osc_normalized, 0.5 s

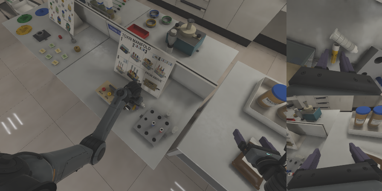R 512 -307 279, 80 17 -58, 21 -98 0, 94. L 486 249 15, -7 0 -100, -1 -100 0, 37. Base. Head 29 63. Camera 215 31 837, 40 22 -89, 49 -87 0

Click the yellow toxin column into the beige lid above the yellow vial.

[0.000, 0.000, 0.000, 0.000, 0.000, 0.000, -1.00, 0.000, 0.003, -0.006, 0.000, 0.000, 0.000, 1.00, 0.000, 0.000, 0.000, 0.000, 0.000]
